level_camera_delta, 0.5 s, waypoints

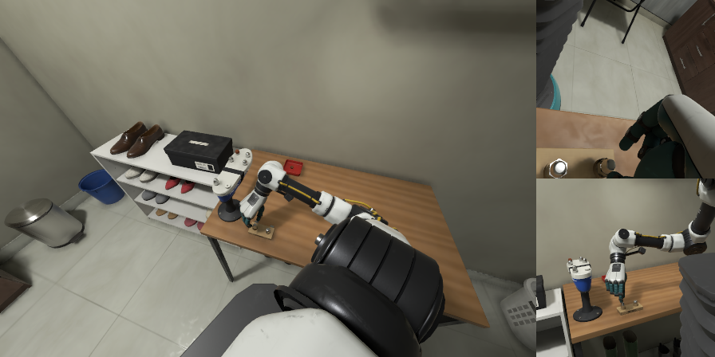R -48 623 366, 0 100 0, -74 0 -68, 13, tips 15 27 124, 15 67 125, 7 43 74, -10 40 66, -21 39 60. Base. Head -47 45. Camera 687, 1 72 70, 100 -1 0

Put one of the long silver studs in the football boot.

R500530501500502500499t500500500i500500500m500500500r500500499l500500500 B500500500 E500500
